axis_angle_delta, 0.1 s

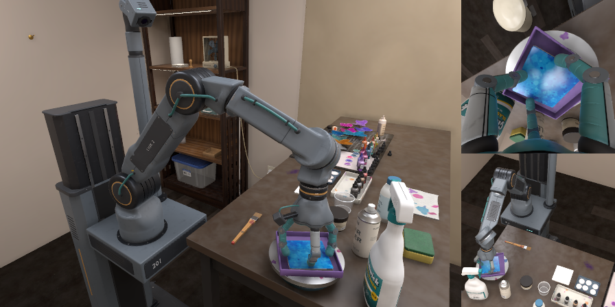R 606 62 67, 5 -9 -99, -53 84 -11, 70, tips 0 -28 143, 49 7 145, -50 10 146. Camera 770 -468 545, -54 75 -39, 82 58 -2

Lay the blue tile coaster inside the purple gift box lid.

position: 0.3 -0.4 0.6; rotation: -0.83 -0.56 0.00 7.7; gripper: 10.0; thumb: 0.0 -3.2 0.4; index: 0.5 1.8 0.1; middle: -0.4 1.6 0.1
